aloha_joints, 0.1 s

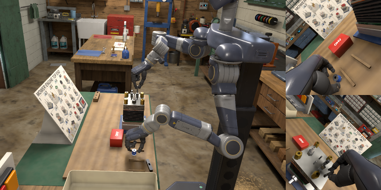R joints 41 91 -88 124 55 -77 73, 427 -73 221, 4 2 -100, 97 25 4, 0, tips 15 38 124, 16 55 125, 7 46 63, -10 42 56, -22 42 51. L joints 94 26 -94 111 31 -70 -6, 436 247 43, 0 1 -100, -97 26 0, 18, tips 15 -24 124, 15 -71 125, 6 -44 74, -10 -40 66, -21 -39 60. Torso joints 643. Base. Camera 456 1158 722, -4 -91 -41, -100 2 6
[1.642, 0.455, -1.637, 1.938, 0.539, -1.224, -0.109, 0.19, 0.015, -0.024, 0.124, 0.015, -0.071, 0.125, 0.006, -0.044, 0.074, -0.010, -0.040, 0.066, -0.021, -0.039, 0.060, 0.707, 1.591, -1.534, 2.159, 0.957, -1.348, 1.271, 0.00, 0.015, 0.038, 0.124, 0.016, 0.055, 0.125, 0.007, 0.046, 0.063, -0.010, 0.042, 0.056, -0.022, 0.042, 0.051, 0.643, 0.000, 0.000, 0.000]

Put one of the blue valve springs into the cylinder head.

[1.642, 0.455, -1.635, 1.933, 0.545, -1.222, -0.113, 0.14, 0.015, -0.028, 0.124, 0.015, -0.069, 0.125, 0.006, -0.044, 0.074, -0.010, -0.040, 0.066, -0.021, -0.039, 0.060, 0.705, 1.549, -1.610, 2.160, 0.872, -1.318, 1.299, 0.01, 0.016, 0.048, 0.121, 0.018, 0.045, 0.122, 0.007, 0.045, 0.063, -0.011, 0.042, 0.056, -0.022, 0.042, 0.051, 0.641, 0.000, 0.000, 0.000]
